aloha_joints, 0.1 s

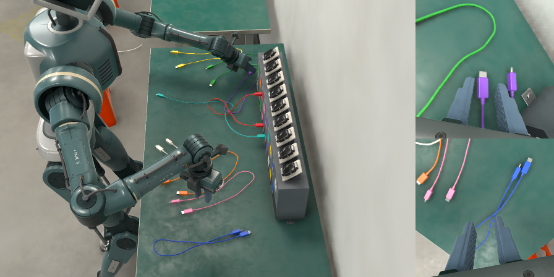R joints 38 71 -35 110 79 -96 -25, 405 -371 177, 4 6 -100, 83 -56 0, 24. L joints 32 39 -41 78 15 -60 82, 600 374 21, 59 28 -76, 67 -70 26, 28. Torso joints 444. Base. Camera 421 -1352 1427, 0 69 -72, 100 -3 -2
[0.566, 0.679, -0.722, 1.365, 0.264, -1.046, 1.424, 0.25, 0.664, 1.237, -0.614, 1.926, 1.381, -1.669, -0.429, 0.22, 0.444, 0.000, 0.000, 0.000]

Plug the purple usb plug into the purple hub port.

[0.565, 0.680, -0.722, 1.367, 0.264, -1.047, 1.425, 0.00, 0.664, 1.237, -0.614, 1.926, 1.381, -1.669, -0.429, 0.22, 0.444, 0.000, 0.000, 0.000]
